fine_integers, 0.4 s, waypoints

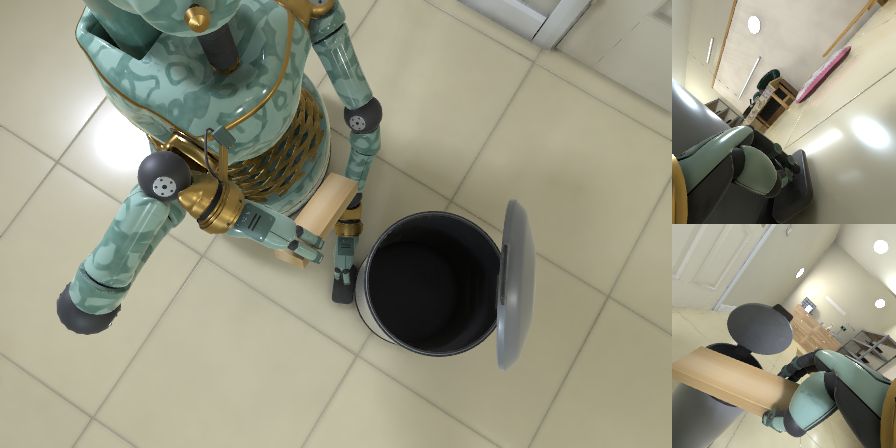R 291 -171 536, 30 10 -95, 95 2 31, 39, tips 11 16 104, 21 66 105, 5 68 105. L 356 -142 25, 26 -41 -87, -45 75 -48, 0, tips 11 -40 100, 20 -39 104, 2 -42 103. Camera 380 -234 1224, -8 16 -98, 85 53 1
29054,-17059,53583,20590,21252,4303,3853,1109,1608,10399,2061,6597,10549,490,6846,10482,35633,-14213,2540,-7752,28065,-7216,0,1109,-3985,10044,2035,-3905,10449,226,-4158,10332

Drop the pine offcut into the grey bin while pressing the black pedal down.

28691,-16796,53563,20150,21799,4238,2334,1770,5558,8675,1691,3375,9399,464,5600,10209,35499,-14021,1878,-7854,28183,-7077,0,1029,-3634,10151,2046,-4103,10561,194,-4150,10508
